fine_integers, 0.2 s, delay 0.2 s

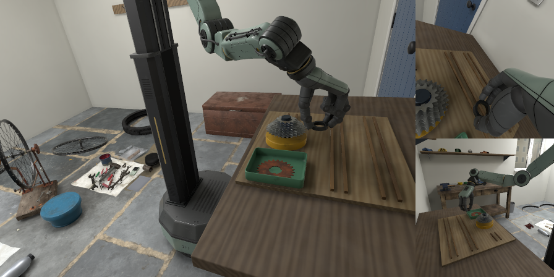R 614 -381 981, 1 -1 -100, 86 51 0, 37, tips 20 28 149, 31 84 150, 8 85 150, -13 51 67. Base. Camera 598 -1046 1298, -38 79 -48, 92 37 -12
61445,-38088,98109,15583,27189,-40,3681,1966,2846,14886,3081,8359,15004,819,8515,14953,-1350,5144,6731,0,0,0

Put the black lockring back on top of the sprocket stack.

54136,-31300,97819,9225,30095,78,2182,2049,4019,14675,3001,7774,14895,814,7951,14784,-1345,5061,6782,-2,1,-1
